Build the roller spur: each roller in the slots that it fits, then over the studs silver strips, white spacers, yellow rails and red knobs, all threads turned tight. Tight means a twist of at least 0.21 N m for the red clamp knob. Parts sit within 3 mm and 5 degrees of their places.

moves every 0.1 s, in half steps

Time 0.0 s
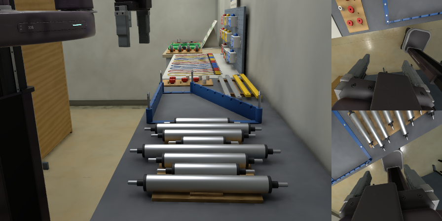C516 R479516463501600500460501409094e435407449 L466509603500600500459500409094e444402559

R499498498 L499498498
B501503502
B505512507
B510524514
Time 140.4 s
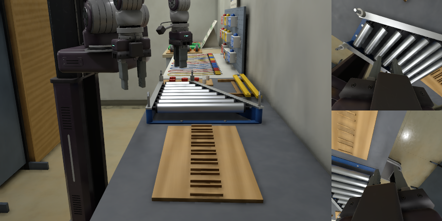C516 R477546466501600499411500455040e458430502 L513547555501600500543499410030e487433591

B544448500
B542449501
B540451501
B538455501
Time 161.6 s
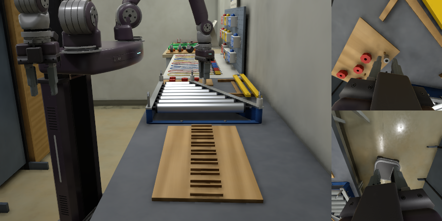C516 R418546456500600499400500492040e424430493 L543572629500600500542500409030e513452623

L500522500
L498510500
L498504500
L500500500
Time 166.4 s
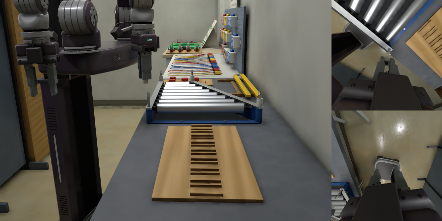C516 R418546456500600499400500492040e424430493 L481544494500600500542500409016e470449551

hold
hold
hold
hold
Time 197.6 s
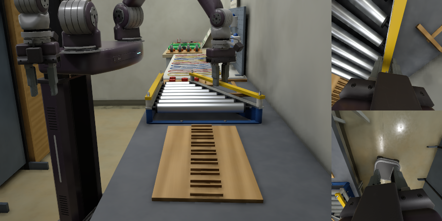C516 R418546456500600499400500492040e424430493 L547561539500600499593500537026e508456571

hold
L499490506
L498474510
L495466526500502500516
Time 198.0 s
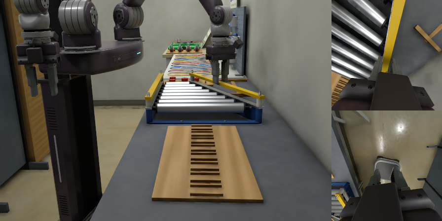C516 R418546455500600499400500492040e424430493 L547558540501600499593500537026e507454572

L491466549500504500500
L489474576500506500500
L486482594500510500500
L486488604500510500500
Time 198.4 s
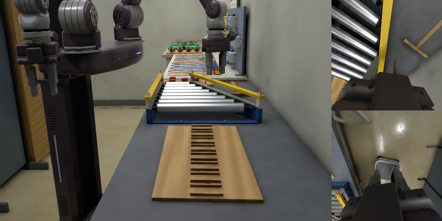C516 R418546456500600499400500492040e424430493 L545553557501600499595499531042e504446581

L485492608502510500500
L485496608502510500500
L485498608502510500500
L485498608502510500500
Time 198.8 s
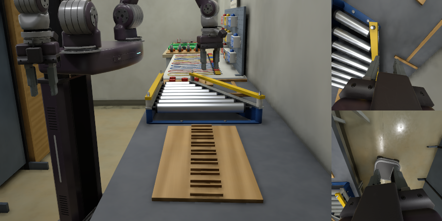C516 R418546456500600499400500492040e424430493 L542552579501600499597499524042e502440593

L484502610502510500500
L485506608502510500500
L485510608502510500500
L485514608502512500500
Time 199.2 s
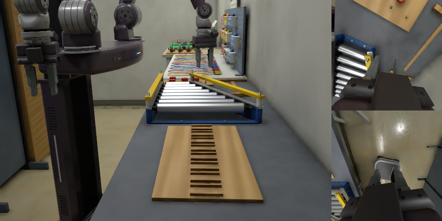C516 R418546456500600499400500492040e424430493 L539554602501600498599499517042e501439605

L485518606502512500500
L483520605504510501500
L485520606504510501500
L486520602502510500500
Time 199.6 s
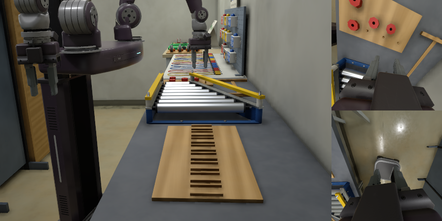C516 R418546456500600499400500492040e424430493 L537558625500600499600500509042e502440617

L486520595502508500500
L489518582502508499500
L492516564502506499500
L493514544504504501500
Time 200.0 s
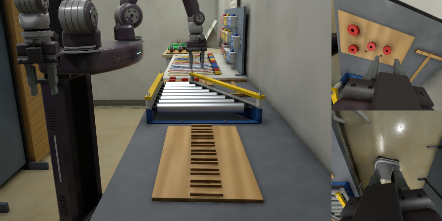C516 R418546456500600499400500492040e424430493 L535561639501600499600499504042e503443628

L496512524
L499508512
L499506504
hold
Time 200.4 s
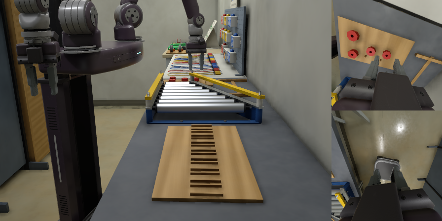C516 R418546456500600499400500492040e424430493 L534564643500600500600500503042e504445630

hold
hold
hold
hold
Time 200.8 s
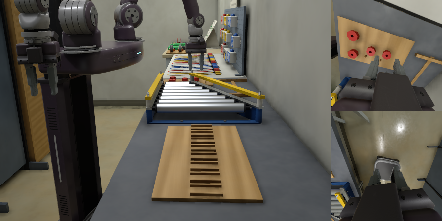C516 R418546456500600499400500492040e424430493 L534564643500600500600500503042e504445630

L500500498
hold
hold
hold
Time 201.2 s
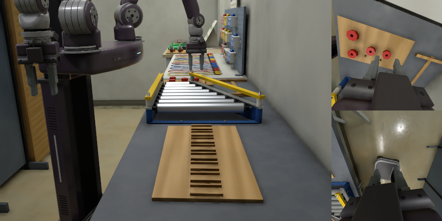C516 R418546456500600499400500492040e424430493 L534564642500600500600500503042e504445630

L498510500498510500500
L499524498498518500500
L500538498500514500500
L500544498500508500500
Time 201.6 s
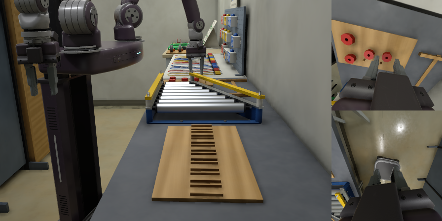C516 R418546456500600499400500492040e424430493 L534570642500600500600500494042e507449631

L500536498
L500524500
L498512500
L498504500
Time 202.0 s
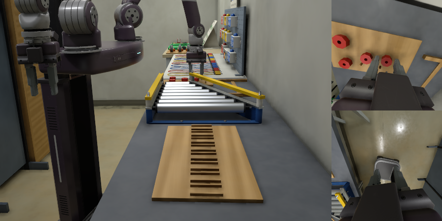C516 R418546456500600499400500492040e424430493 L534575642500600499600500493042e510453632

hold
hold
L500500502500500498460
L500500502500500498460
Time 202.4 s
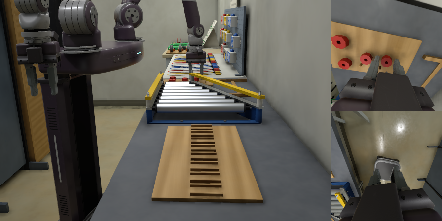C516 R418546456500600499400500492040e424430493 L534575642501600500600499493029e510454632

L500498500500500500460
hold
L498496500
L499482498
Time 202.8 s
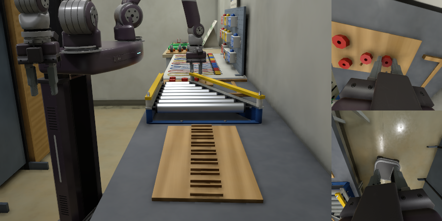C516 R418546456500600499400500492040e424430493 L534575642501600500600499493029e510453632

L496464491
L490450473
L484444450
L475444428
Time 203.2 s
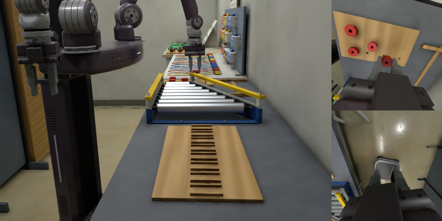C516 R418546456500600499400500492040e424430493 L532564634501600500600499493029e504445626

L469448410
L467452403
L468456401
L466460400
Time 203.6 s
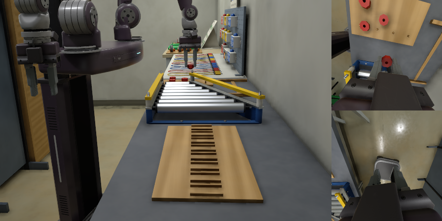C516 R418546456500600499400500492040e424430493 L525554613501600501600499493029e494436613

L466462398
L467466397
L465472396
L465480394
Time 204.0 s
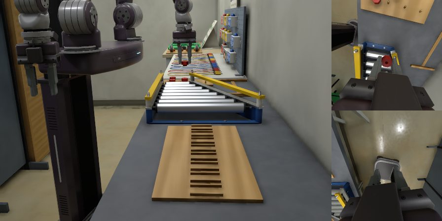C516 R418546456500600499400500492040e424430493 L518548594502600501600499493029e484430603

L466488392
L464492392
L464494392
L464496392
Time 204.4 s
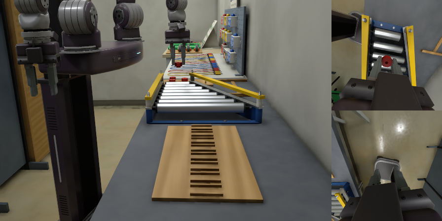C516 R418546456500600499400500492040e424430493 L509546568502600501600498493029e480430593

L464496392
L466496392
L466496392
L464496392498502501500
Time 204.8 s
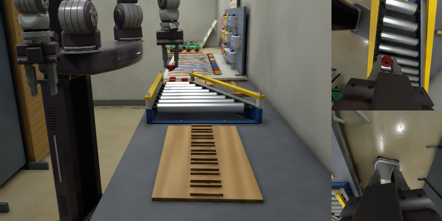C516 R418546456500600499400500492040e424430493 L501545545501600500600499493029e478432582

L464496392
L464496392
L465496394
L465494394
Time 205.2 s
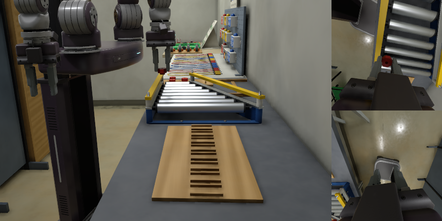C516 R418546456500600499400500492040e424430493 L493544522501600501600499492029e475437569

L466494392
L467496397
L467498403
L473498421
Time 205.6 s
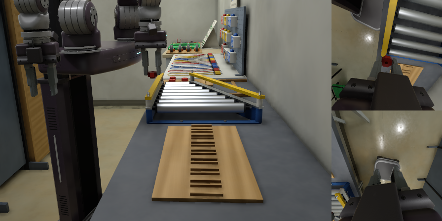C516 R418546456500600499400500492040e424430493 L486543501501600500600499492029e472445557

L480498441
L487498462
L491498477
L497498489
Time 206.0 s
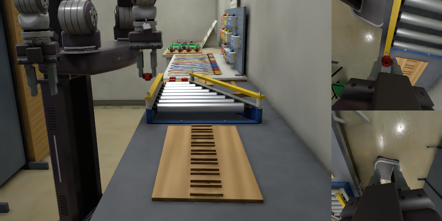C516 R418546456500600499400500492040e424430493 L483542493501600500600499492029e471449551

L499500496
L500500500
hold
hold
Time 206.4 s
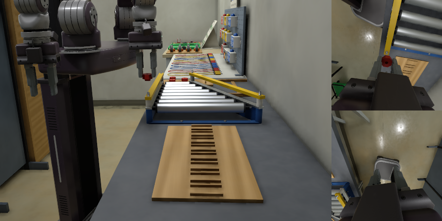C516 R418546456500600499400500492040e424430493 L483543492500600499600499492029e471450551

hold
hold
hold
L499498504
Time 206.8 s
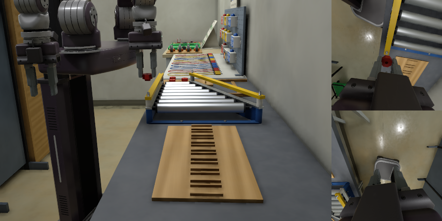C516 R418546456500600499400500492040e424430493 L483543492500600499600499492029e471450551

hold
hold
hold
L501500502
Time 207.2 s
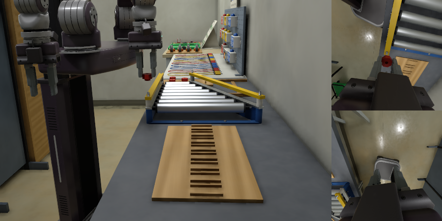C516 R418546456500600499400500492040e424430493 L483543493500600499600499492029e471449551

hold
hold
hold
L500514500
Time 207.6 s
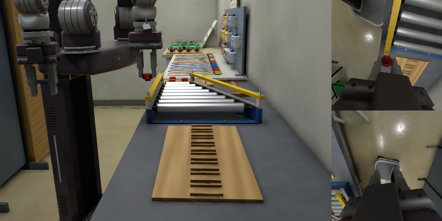C516 R418546456500600499400500492040e424430493 L483543493500600499600499492029e471449551

L500530500
L502536500
L502532500
L500524500
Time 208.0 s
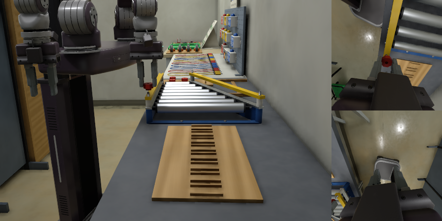C516 R418546456500600499400500492040e424430493 L483551492500600500600500492029e472453548

L500516502
L500514502
L500514502
hold
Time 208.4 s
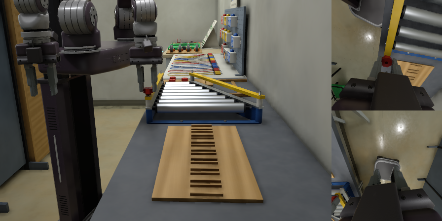C516 R418546456500600499400500492040e424430493 L483554492500600500600500492029e472455547

hold
L502500500
hold
hold
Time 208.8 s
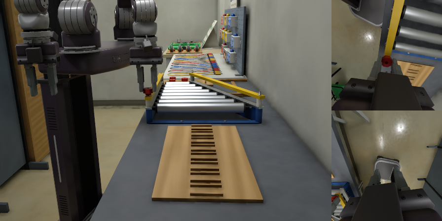C516 R418546456500600499400500492040e424430493 L483554492500600500600500492029e472455547

L502500500500534500500
L500500500500570500500
L500500500500596500500
L500500502500608500500
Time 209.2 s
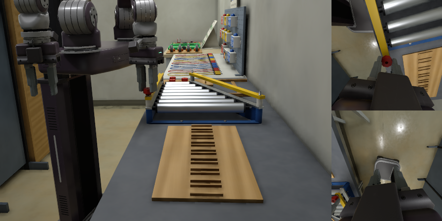C516 R418546456500600499400500492040e424430493 L483554492500600500587499451029e472455547

L500500502500614500500
L500500502500616500500
L500500502500616500500
L499500504500614500500
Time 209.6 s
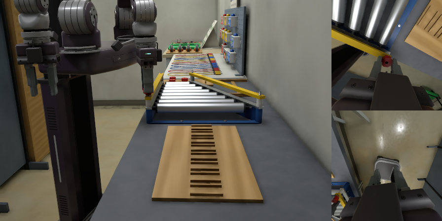C516 R418546456500600499400500492040e424430493 L483554493500600499509499400029e472455547

L499500504500614500500
L499500504500614500500
L501500504500614500500
L501500504500614500500
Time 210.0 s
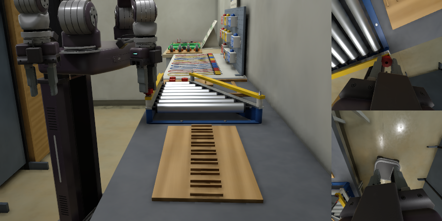C516 R418546456500600499400500492040e424430493 L483554493500600499431499428029e472455548

L501500504500614500500
L501500504500614500500
L501500504500614500500
L503500505500614500500
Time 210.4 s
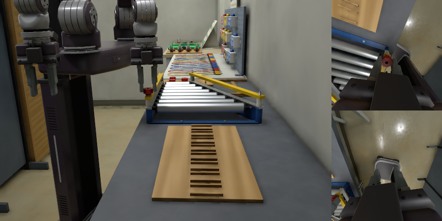C516 R418546456500600499400500492040e424430493 L483554493500600499400500504029e472455548

L503500505500614500500
L503500505500614500500
L503500505500614498500
L503500503500614498500
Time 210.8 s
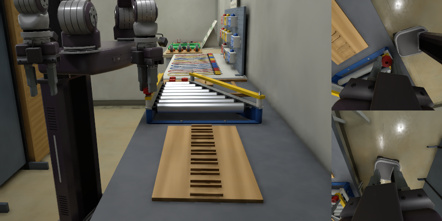C516 R418546456500600499400500492040e424430493 L483554493500600499429501571029e472455548

L503500503500614500500
L503500503500614500500
L503500503500614498500
L504500501499614498500
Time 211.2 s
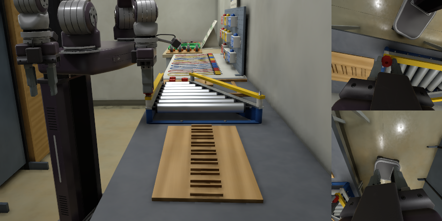C516 R418546456500600499400500492040e424430493 L483554493500600500517501598029e472455547

L504500501498614500500
L504500501498612500500
L502500500498598500500
L502500500498578500500
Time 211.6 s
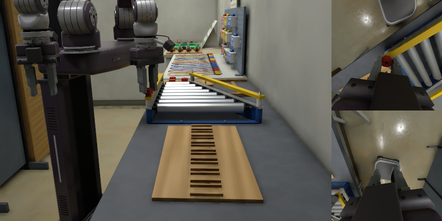C516 R417546456500600499400500492040e424430493 L483554492500600500577500564029e472456547

L502500500498546500500
hold
hold
hold
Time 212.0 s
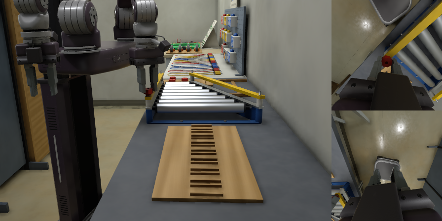C516 R418546456500600499400500492040e424430493 L483554492500600500588500547029e472456547

L504500501500498500510
L504500501500498500508
L502498500498500500500
hold
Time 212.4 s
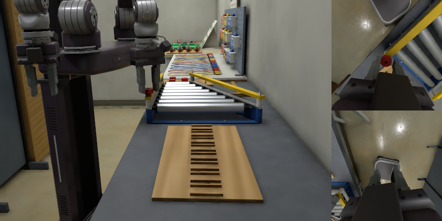C516 R418546456500600499400500492040e424430493 L484554492500600499588500547037e472456547

L500498502498482500500
L500500502500450500500
L500500502500422500500
L500500502500404500500
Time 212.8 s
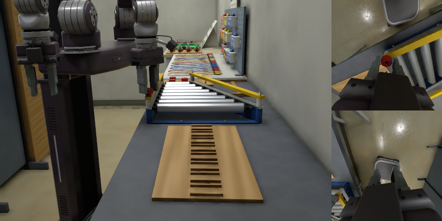C516 R418546456500600499400500492040e424430493 L484554492500600499561500579037e472456547

L499500504500394500500
L499500504500390500500
L500500502500390500500
L500500502500390500500
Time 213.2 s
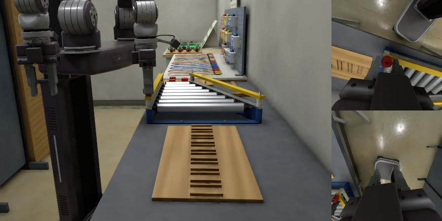C516 R418546456500600499400500492040e424430493 L484555492500600499484501599037e472456547

L500500502500390500500
L499500504500390500500
L499502504500390500500
L500502502500390500500
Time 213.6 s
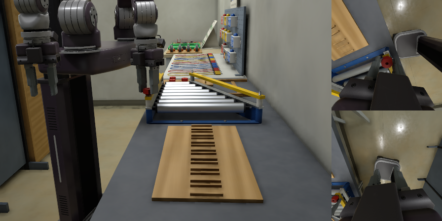C516 R418546456500600499400500492040e424430493 L483555493500600499423501563037e472456547

L500500502500390500500
L500500502500390500500
L499500504500390500500
L499500504500390500500
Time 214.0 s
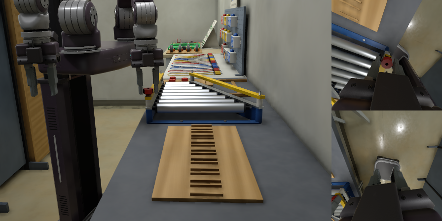C516 R418546456500600499400500492040e424430493 L483555493500600500403500476037e472456547

L500498502498390500500
L500498502498390500500
L500498502500392502500
L501498502500392502500
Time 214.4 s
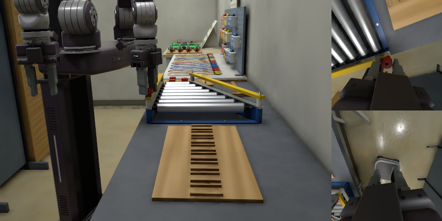C516 R418546456500600499400500492040e424430493 L483555493500600499442500418037e472456547

L501498502500390500500
L500500502500390500500
L500500502500390500500
L500498502500390500500
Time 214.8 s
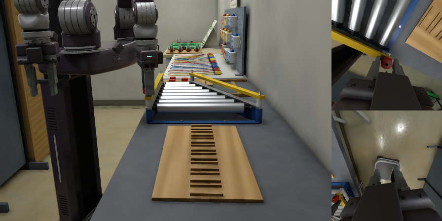C516 R418546456500600499400500492040e424430493 L483556493500600500531500405037e472456547

L500498502498390500500
L500498502498390500500
L500498502500398500500
L500498502500414500500
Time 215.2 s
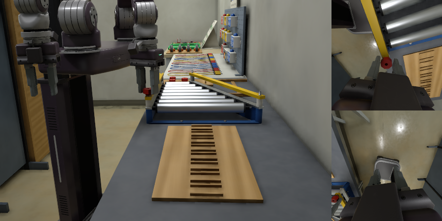C516 R418546456500600499400500492040e424430493 L483555493500600500589500454037e472456547

L500500502500442500500
L500500502500474500500
hold
hold
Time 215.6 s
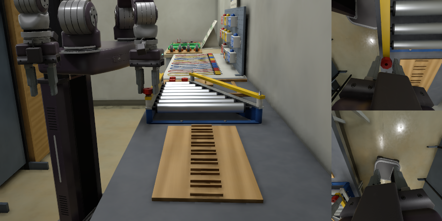C516 R418546456500600499400500492040e424430493 L483556493500600500596500471037e472456547

L501498502500500500463
hold
L500498502
hold
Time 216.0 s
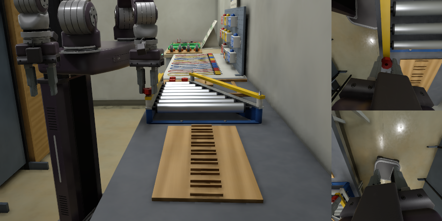C516 R418546456500600499400500492040e424430493 L483556493500600500596500471029e472456547

L502498500498506500500
L502498500498534500500
L502498500500564500500
L502498500500588500500
